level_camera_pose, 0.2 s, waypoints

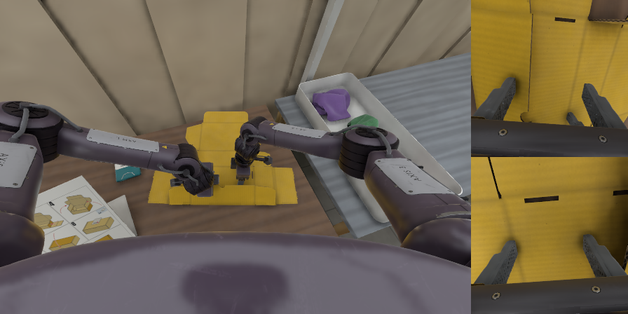R 18 742 346, -10 100 0, 0 0 -100, 79. L -98 686 301, 3 91 42, -1 -42 91, 80. Base. Head 0 60. Camera 1538, 0 87 50, 100 0 0
R504686336490600500500500400079 L476671325503591542499458591080 B500500500 E500500

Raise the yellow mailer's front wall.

R505690334490599500500500400080 L475670324503591541499459591080
